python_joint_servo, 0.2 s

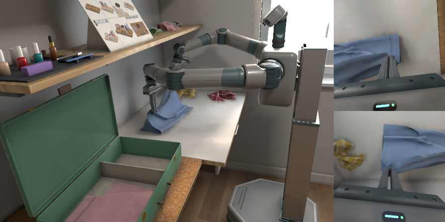R joints 108 27 -112 80 -85 71 -122, 766 -185 206, 25 -3 -97, 10 99 0, 8. L joints 91 26 -93 70 92 -87 39, 740 182 136, 0 0 -100, 10 100 0, 4. Torso joints 689. Base. Camera -26 1497 738, 42 -82 -38, -90 -43 -7
right.servo_j([1.879, 0.470, -1.959, 1.400, -1.479, 1.241, -2.133])
right.gripper.move(0.008)
left.servo_j([1.590, 0.446, -1.627, 1.221, 1.604, -1.527, 0.676])
left.gripper.move(0.004)
torso.move(0.689)
base.move(0.000, 0.000, 0.000)

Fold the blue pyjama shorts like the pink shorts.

right.servo_j([1.828, 0.436, -1.956, 1.286, -1.496, 1.206, -2.197])
right.gripper.move(0.006)
left.servo_j([1.569, 0.406, -1.629, 1.131, 1.590, -1.510, 0.625])
left.gripper.move(0.000)
